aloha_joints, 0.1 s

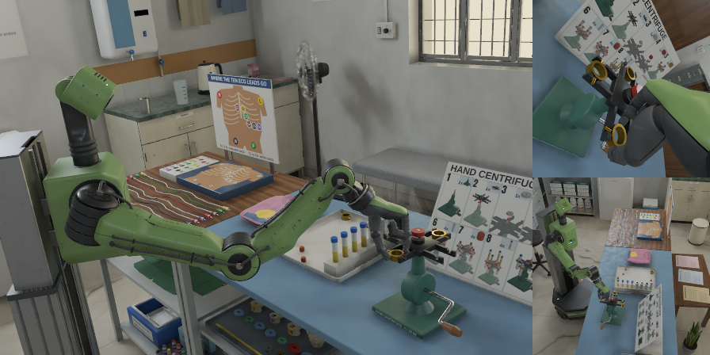R joints 63 10 68 -90 -28, 728 -283 194, 8 -37 -92, 97 24 -1, 21, tips 14 22 124, 15 72 125, 6 45 62, -10 43 56. Torso joints 597. Base. Camera 320 -1337 791, 12 94 -33, 98 -16 -10
[1.103, 0.168, 1.185, -1.562, -0.496, 0.22, 0.014, 0.022, 0.124, 0.015, 0.072, 0.125, 0.006, 0.045, 0.062, -0.010, 0.043, 0.056, 0.597, 0.000, 0.000, 0.000]

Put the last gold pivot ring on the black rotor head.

[1.103, 0.167, 1.184, -1.563, -0.496, 0.25, 0.014, 0.020, 0.124, 0.015, 0.073, 0.126, 0.006, 0.043, 0.068, -0.010, 0.042, 0.061, 0.597, 0.000, 0.000, 0.000]
